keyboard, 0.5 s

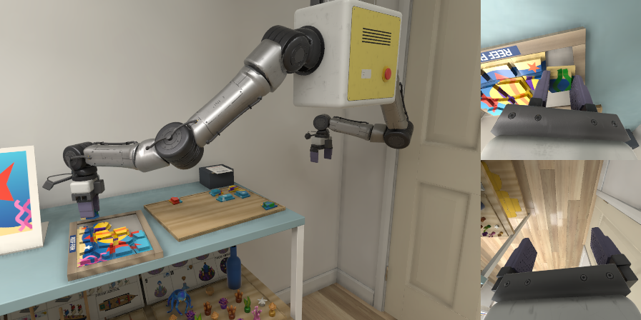R 381 347 1493, 0 100 0, 77 0 64, 94. L -469 363 917, 1 100 1, -9 -1 100, 36. Base. Camera 1287, 0 23 97, 100 2 0

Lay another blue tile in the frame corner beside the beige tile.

L> a11 f13 s4 q5 x4
